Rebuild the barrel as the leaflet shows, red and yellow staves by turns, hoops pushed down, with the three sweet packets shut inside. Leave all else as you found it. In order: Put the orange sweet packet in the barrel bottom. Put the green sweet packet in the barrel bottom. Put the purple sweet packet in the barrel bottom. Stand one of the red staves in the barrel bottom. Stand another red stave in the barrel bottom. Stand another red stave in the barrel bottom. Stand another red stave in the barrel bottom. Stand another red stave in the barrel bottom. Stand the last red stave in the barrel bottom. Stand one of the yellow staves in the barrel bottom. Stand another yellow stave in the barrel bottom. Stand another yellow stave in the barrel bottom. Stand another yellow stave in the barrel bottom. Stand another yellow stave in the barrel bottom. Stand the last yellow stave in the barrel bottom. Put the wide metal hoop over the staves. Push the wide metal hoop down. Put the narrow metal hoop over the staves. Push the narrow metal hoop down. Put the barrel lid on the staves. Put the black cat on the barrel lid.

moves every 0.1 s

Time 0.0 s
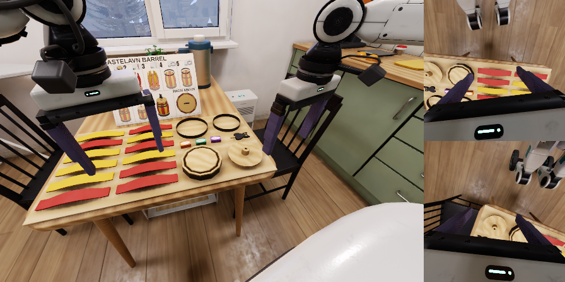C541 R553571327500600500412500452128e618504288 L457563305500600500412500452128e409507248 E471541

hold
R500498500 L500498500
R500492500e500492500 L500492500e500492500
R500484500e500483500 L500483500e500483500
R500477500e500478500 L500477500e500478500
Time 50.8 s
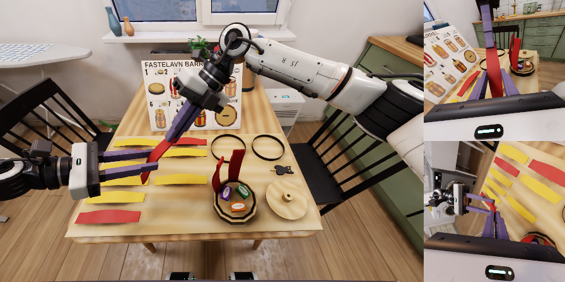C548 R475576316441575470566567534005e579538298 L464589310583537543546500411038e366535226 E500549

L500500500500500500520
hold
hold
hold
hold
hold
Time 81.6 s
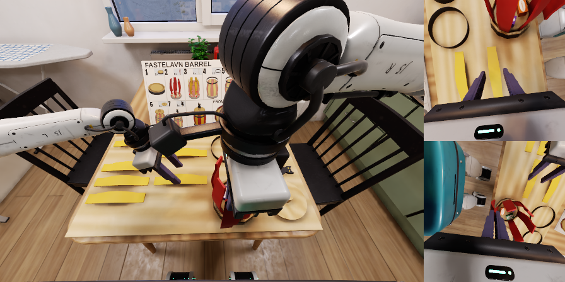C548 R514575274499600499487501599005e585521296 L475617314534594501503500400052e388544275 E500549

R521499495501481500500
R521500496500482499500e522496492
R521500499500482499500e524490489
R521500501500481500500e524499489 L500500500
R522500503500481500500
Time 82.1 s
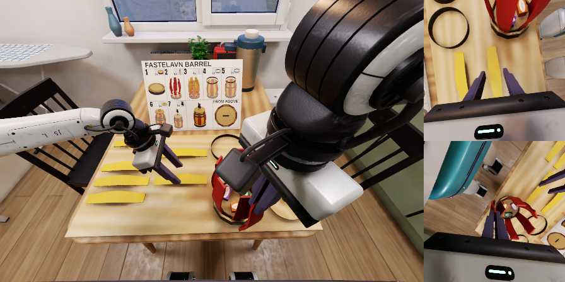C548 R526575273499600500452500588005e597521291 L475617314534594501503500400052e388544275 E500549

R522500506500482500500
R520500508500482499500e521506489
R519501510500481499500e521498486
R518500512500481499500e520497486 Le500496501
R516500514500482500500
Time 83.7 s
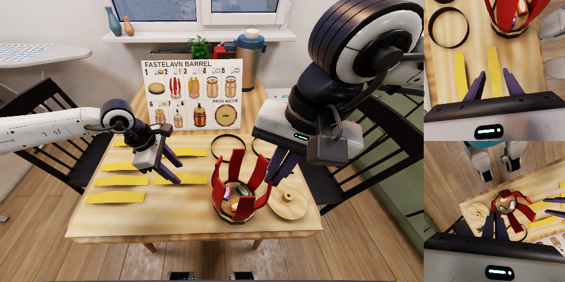C548 R536577288499600500412500548005e610523284 L475617314534594501503500400052e388543275 E500549

R496503502500500499500 L501522500
R496505502 L501524500
R498505501 L500521500
R500507500 L500512500
R501510499 L500504500
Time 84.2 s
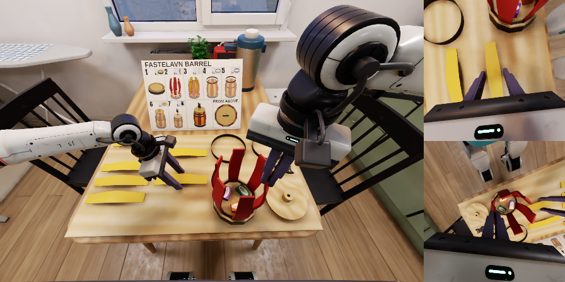C548 R534580288500600500412500547005e608525285 L475628314534594500503499400052e390548275 E500549

R500513500
R500514500
R500509500
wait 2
R500503500500500500519 L500500500500500500460
L500500500500500500460
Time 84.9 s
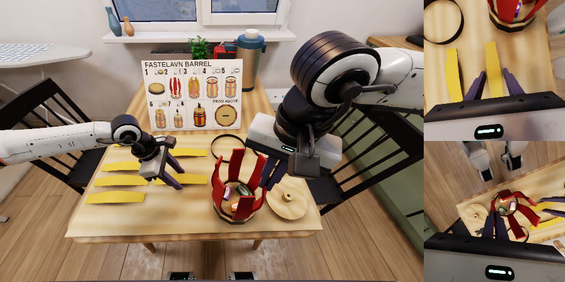C548 R534584288500600500412500548005e609527285 L475628314534594501503500400052e390548275 E500549

L500500500500500500460
hold
hold
L500500500500500500490
R500497500 L500497500500500500490
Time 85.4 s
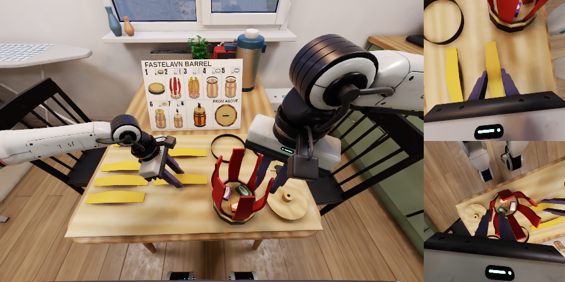C548 R534585288500600500412500547024e609527285 L475628314534594501503500400038e389548275 E500549

R500486500 L500487500500500500490
R497475501500500501506 L500475501500501499500
R483475507503500506500 L498469501499503494500
R468482513506500511500 L495469502497506489500
R459489516507500514500 L494475502496508487500
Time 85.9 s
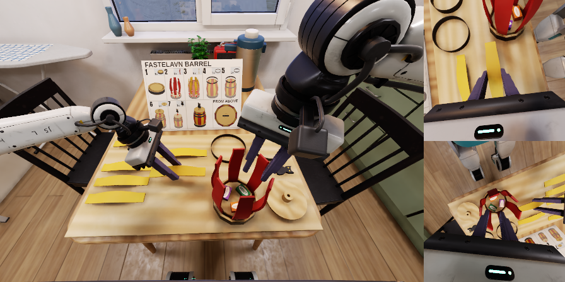C548 R525574292489599506413487547030e606524286 L474613314544590496496498400038e386544272 E500549

R456495517508500515500e489504507 L495481502496509486500
R455497517509499516500e490505506 L495484502497508485500
R455497517509499516500 L494485503497508485500
R454497517508500516500 L494485503497509486500
R455497518508500516500 L494484502496509486500
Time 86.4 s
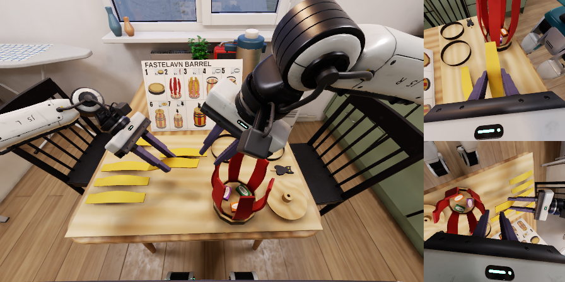C548 R499572301461590520421456542030e600527290 L471604316565573482479495402038e383547267 E500549

R455497518509500516500 L494484502496508486500
R457496517509500516500 L494484502497508486500
R464496513507500513500 L493484502497509486500
R474497509505500510500 L493483502497509486500
R486499505503500506500 L493483501497508486500
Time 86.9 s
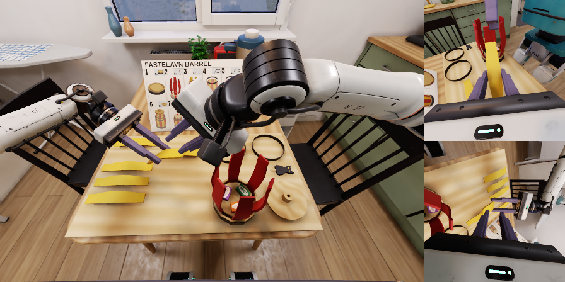C548 R481571308442575531434434535030e593535294 L467595317579551466462497408038e386551270 E500549

L493484501497508486500
R500500500 L494487501497507489500
L495491501498505492500
L498495501
L500498500
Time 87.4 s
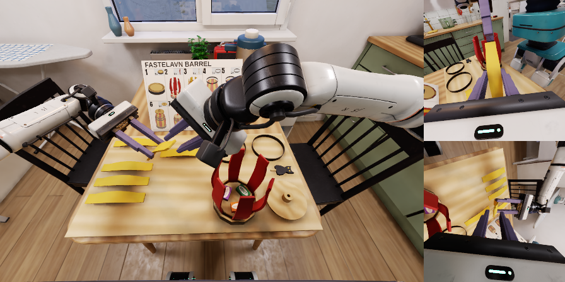C548 R480570309441575531434433535030e593536294 L464589317582538457453501411038e391554274 E500549

L500499500500500500500
hold
R499501501
R495506503
R491511505501499500500
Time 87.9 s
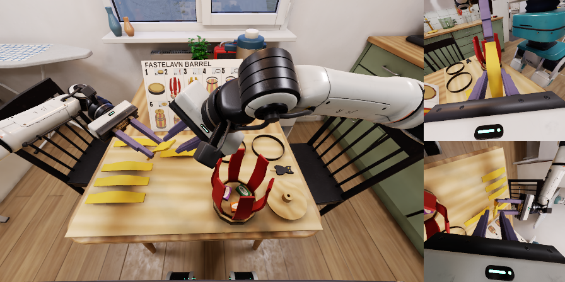C548 R479572310441575531434433535030e592536294 L464589317582537457453501412038e391554274 E500549

R490512505
R491511504
R495506503
R498502501
hold
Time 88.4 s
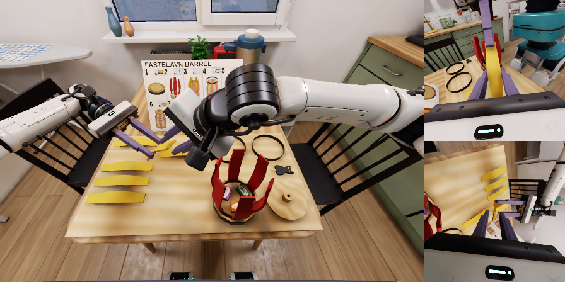C548 R476576311441574531434433534030e589539295 L464589317582538457453501411038e391554274 E500549

R500500499500500500470
hold
hold
hold
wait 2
L500500500500500500520
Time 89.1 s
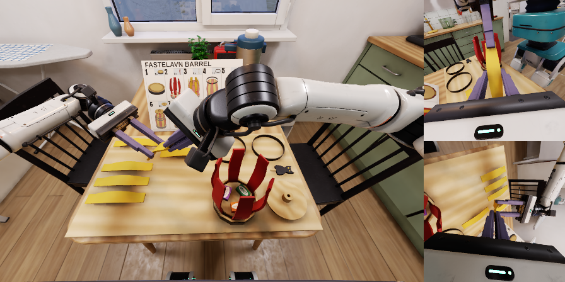C548 R476576311441574531434433534005e589539295 L464589317582538457453501411038e391554274 E500549

hold
hold
hold
R501500500 L498500501
R505503498498500496500 L490497507500499502500
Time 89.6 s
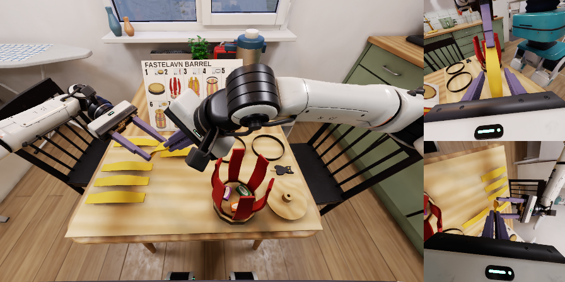C548 R476576311442575531433434534005e589539295 L463589318582538457454501411058e391554274 E500549

R509505496495501492500 L483495514501497505500e499488504
R514505499493503489500 L485499517502494510500
R519503504492506488500 L491505517503492514500
R522500508492509488500 L497509516504491516500
R524498511493511488500 L501511515504491516494
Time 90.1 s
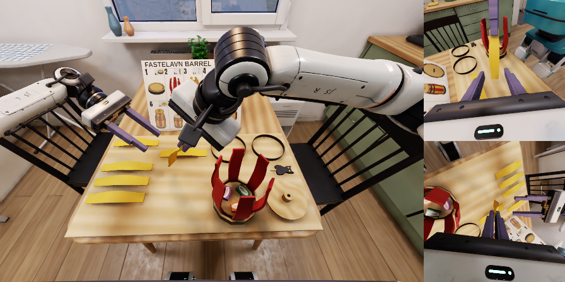C548 R486578313462589525426455550005e586532296 L458591327576558470466496406058e389547274 E500549

R524497511493512489500 L504514515503491515500
R524498508492512490500 L507518515503491515500
R524498506491512490500 L512521516504491515500
R524497504491512490500 L516524516504491516500
R523497501491511491500 L518527516504491516500
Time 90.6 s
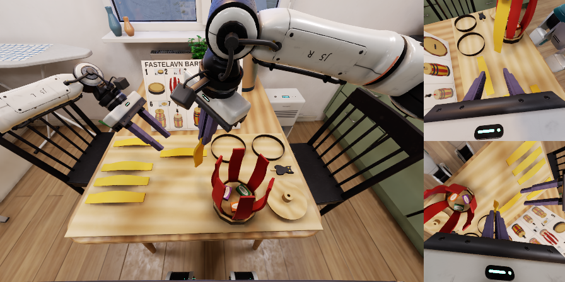C548 R499576316485598515434479572005e583525297 L464602336559580486484494401052e390544277 E500549

R523497499491511491500 L519527515504491515500
R522497497490511492500e499489499 L519527515504490515500
R521497494491511493500e500492499 L518526515504491515500
R519501490494508495500 L515521512504493512500
R515505486496504497500 L511516509503494509500
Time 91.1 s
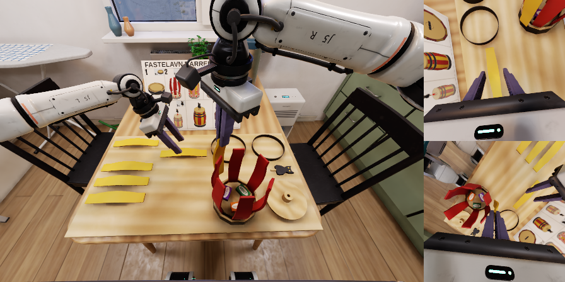C548 R511576313499600501447498585005e583522296 L473616343537593499501499400052e400542285 E500549

R509505489 L505508505501497505500
R504503495 L501502502
R501502498
L500500499501500500500
hold
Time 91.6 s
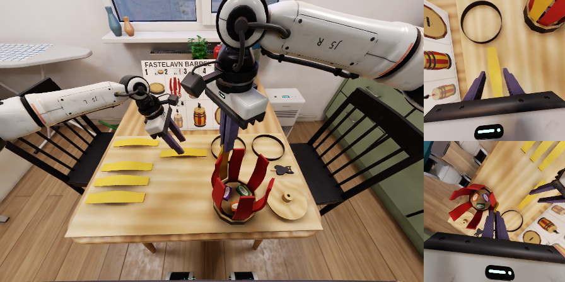C548 R513577310500600500447500585005e585523296 L474617344534594501503500400052e403542287 E500549

hold
R502502496 L500510501
R504504491499500500500 L500521500
R503504494 L500524499499500500500
R501504498 L501521500
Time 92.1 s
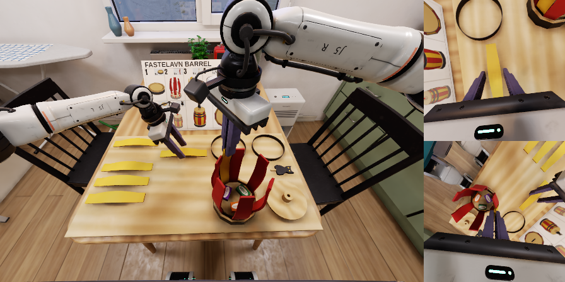C548 R514578308500600499447500585005e587524296 L474625344534594500503499400052e404546287 E500549

R500507500 L500513500500499500500
R500511500
R500513500
R500514500
R500509500
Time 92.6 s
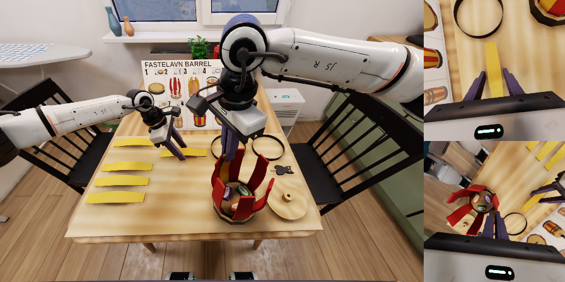C548 R514584308500600499447500585005e587527296 L474628344534594501504499400052e405547287 E500549

hold
hold
R500503500500500501519 L500500500500500500460
L500500500500500500460
R500503500500500500500 L500500501500500500460
hold
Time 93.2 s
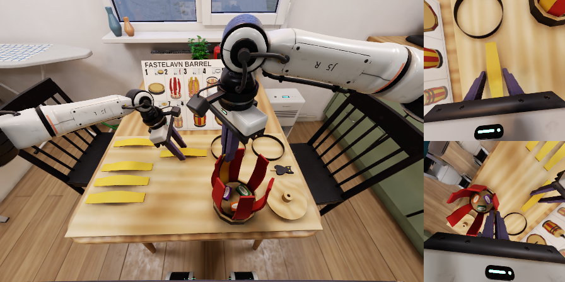C548 R514584308500600500447500585010e587527296 L474627344534594501504500400040e404547287 E500549

L500500500500500500461
hold
R500497500 L500498500
R500486500 L500487500
R498475500501500501506 L500475499500501499500e495485500
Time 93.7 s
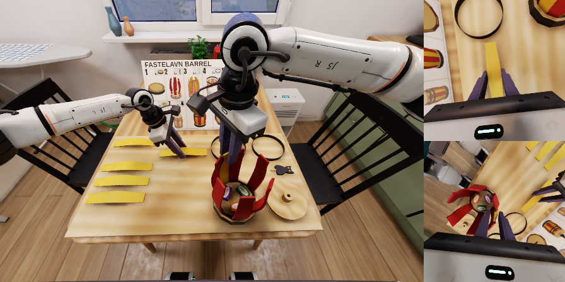C548 R514583308500600499447500585024e587526295 L474625344534594501504500400038e404546287 E500549

R490474500504496505500 L498469494499504495500
R482481501508492508500 L497469488497506490500
R478490502510491510500 L496474486496508486500
R477496502510490510500 L495481484496509485500
R478498502510490511500 L495485484496509486500
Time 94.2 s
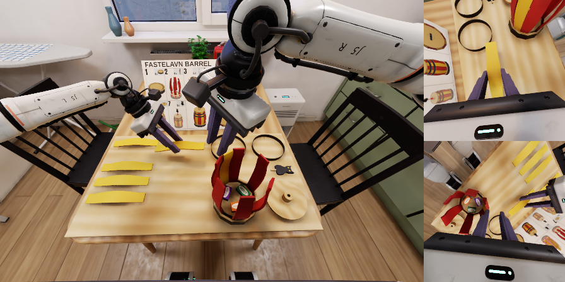C548 R504574308484598513437480575030e588524295 L472610338551586492491496400038e396544281 E500549

R477497501510490511500 L495485484496508486500
R477497501510490511500 L495484484496508485500
R477497501510490511500 L494484484496509485500
R477497501510490511500 L494484485496509486500
R477497501510490511500 L494484485497508486500
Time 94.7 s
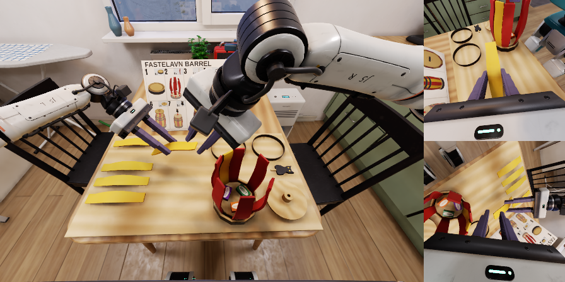C548 R491572309460588526432453556030e591529294 L469601329570567477474494404038e391548276 E500549

R477497500510490510500 L493483484497508486500
R478496499510491510500 L493483484496509485500
R482497499508492509500 L493483484496509485500
R487498500506494507500 L493484484497509487500
R493499500 L494487487497507489500
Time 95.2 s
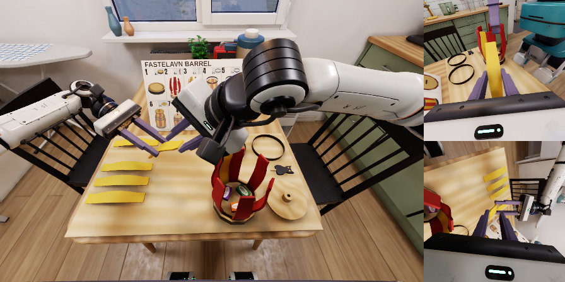C548 R481570309442575531434434536030e593535294 L465592320581545461457499410038e390552274 E500549

L496491491497505492500
L498495495499503496500
hold
hold
hold
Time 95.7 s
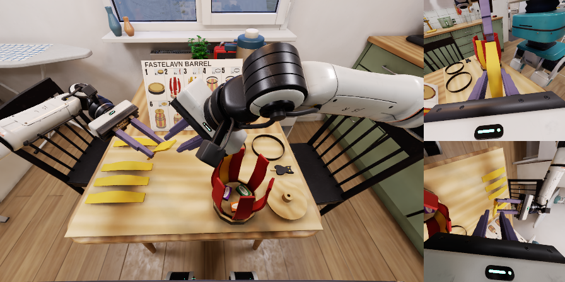C548 R480570309441574531434433535030e593536294 L464589318582538456453500412038e391554275 E500549

R496506503
R491512505501499501500
R489513505
R491511504
R495507502
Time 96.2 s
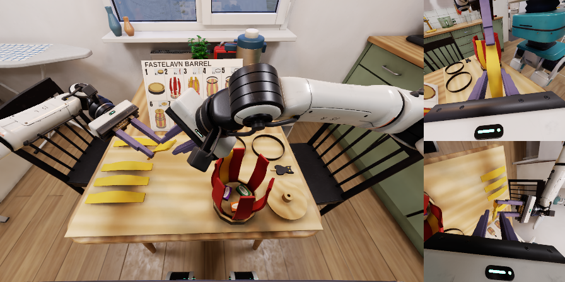C548 R476576311440574531434433534030e590539295 L464589318582538456453500412038e391554275 E500549

hold
hold
R500500500500500500470
hold
hold
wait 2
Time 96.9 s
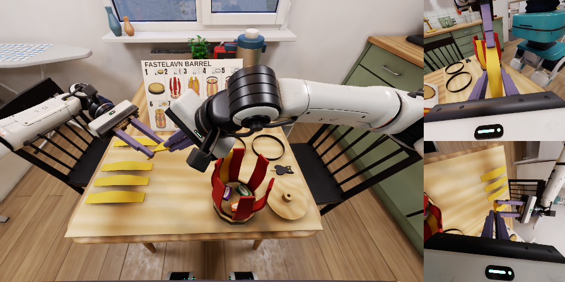C548 R476576311440574532435433534005e590539295 L464589318582538456453500412038e391554275 E500549

hold
L500500500500500499520
hold
hold
hold
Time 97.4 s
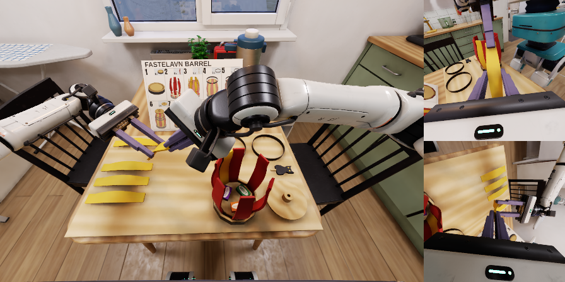C548 R476576311441574532434433534005e590539295 L464589318582537456453500412046e391554275 E500549

hold
hold
R501500500500500499500 L498500501500499501493
R505502498498500495500 L487498504500499502500
R509505496495501492500e493486503 L476498505501498504500
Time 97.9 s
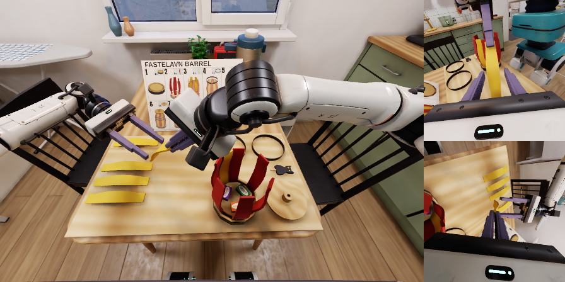C548 R477577310444577530431437536005e589538295 L460589319582539458454499411051e391553274 E500549

R514506501493505490500 L473506498502494509500e481487485
R519504508492510489500 L475515489503492514500
R521500513493514491500 L477519486504491515500
R521499516495516493500 L477521485504491515500
R521498516495516493500 L477520485503491516500
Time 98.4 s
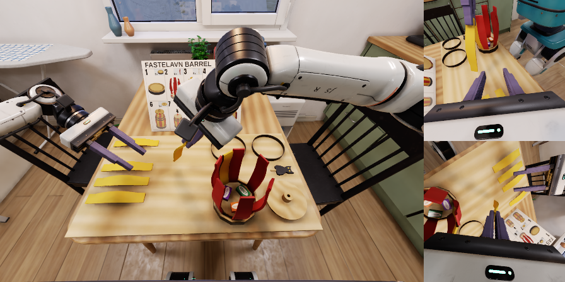C548 R488578316465589529433454559005e586530296 L447598312574562473470495405051e378547260 E500549

R521498514494516493500 L477520485503491516500
R522498512494517494500 L477520485504491515500
R523499510494517495500 L476520484504491515500
R523498507493517495500 L476519484503491515500
R522498505493516495500 L476519485503491516500
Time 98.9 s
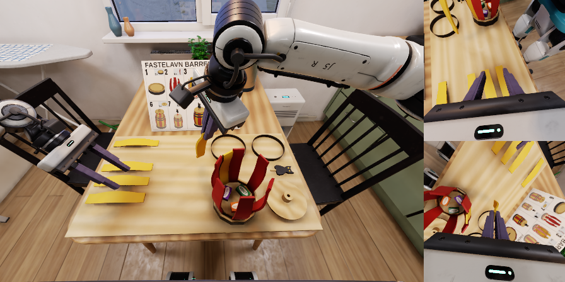C548 R500577322484595525452470583005e585526296 L434609304555583490489495401051e369541243 E500549

R522498504493516496500 L476519485503491516500
R522498502492517496500 L477518485503491515500
R521498500492517497500 L480515487503493512500
R520498498492516497500 L485511490502495509500
R520497497492516498500 L492506495501497505500
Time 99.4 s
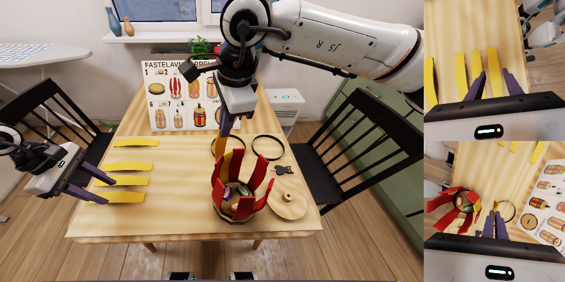C548 R512576322496599513480486597005e586524296 L423617297535594501503500400051e366537231 E500549

R519497496492517498500
R518498494492517499500
R518498493493517499500
R518499494494517500500e513492494
R517499495496518500500e514489493
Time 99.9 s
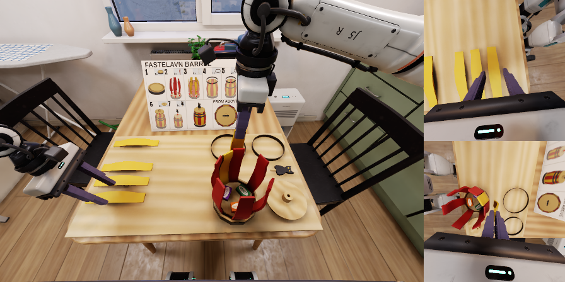C548 R522575319500600501513499599005e591522294 L423617297535594501504500400051e366536231 E500549

R516499495498518500500e514494493
R515500495499518500500
R515500495500518500500
R515500495500518499500
R515500494500519499500
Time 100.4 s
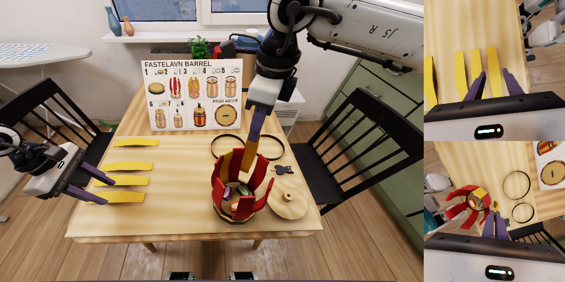C548 R531574316500600500547500588005e599520290 L423617297535594501503500400051e366536231 E500549

R514500493500519500500
R513500491500518500500
R513500491499518500500
R512500490499519500500
R511500489500519500500
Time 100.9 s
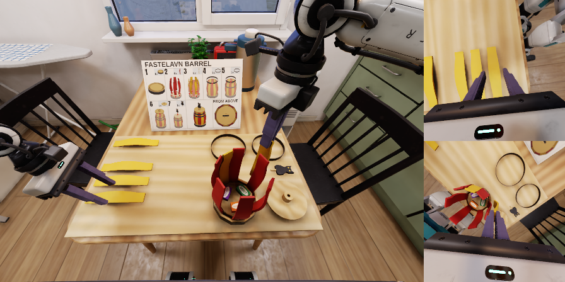C548 R538574311500600500576500565005e607520285 L423617297535594501503500400051e366536231 E500549

R510500488500518500500
R509500487499518500500
R508500486499518499500
R507500486500519499500
R506500486500519500500
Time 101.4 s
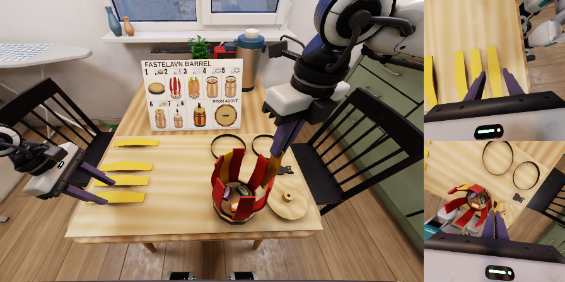C548 R543575304500600500594500534005e613520281 L423617297535594501503500400051e366536231 E500549

R505500485499518500500
R503500485499518500500
R500501486500517500500e504494495
R493503489500512500500
R486505493500507500500
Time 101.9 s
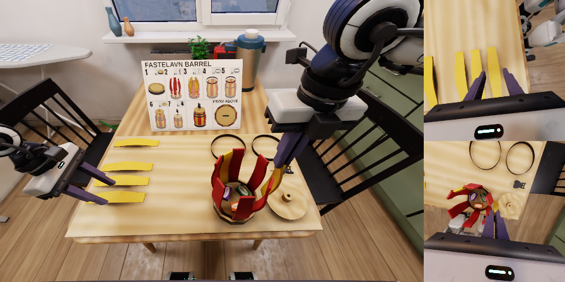C548 R542576297500600500600500505005e615518279 L423617297535594501503500400051e366537231 E500549

R488506497
R494504500
R498502500
hold
hold
hold
